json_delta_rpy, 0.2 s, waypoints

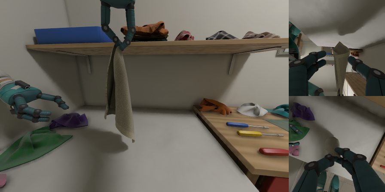R 521 92 1146, 21 5 -98, 40 -92 4, 0, tips 0 -3 143, 12 3 147, -12 1 146. L 485 325 939, 0 -87 -50, 100 0 -1, 51, tips 0 35 145, 12 -33 147, -12 -33 146. Base. Head 3 17. Camera 201 5 1084, 95 5 -30, 5 -100 0

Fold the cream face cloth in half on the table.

{"right": {"position": {"x": -0.1, "y": 0.8, "z": 0.2}, "rotation": {"roll": 0.4, "pitch": 0.5, "yaw": -8.7}, "thumb": {"thumb_x": 0.0, "thumb_y": 28.3, "thumb_z": -19.8}, "index": {"index_x": 0.0, "index_y": -26.1, "index_z": -16.5}, "middle": {"middle_x": 0.0, "middle_y": -25.0, "middle_z": -16.4}}, "left": {"position": {"x": 0.2, "y": -0.3, "z": 1.2}, "grip": 0.41, "thumb": {"thumb_x": 0.0, "thumb_y": 0.1, "thumb_z": -0.1}, "index": {"index_x": 0.0, "index_y": -1.7, "index_z": -0.1}, "middle": {"middle_x": 0.0, "middle_y": 0.3, "middle_z": 0.0}}, "base": {"forward": 0.7, "left": 0.3, "turn_left": 0.0}, "head": {"pan": 0.1, "tilt": 0.1}}
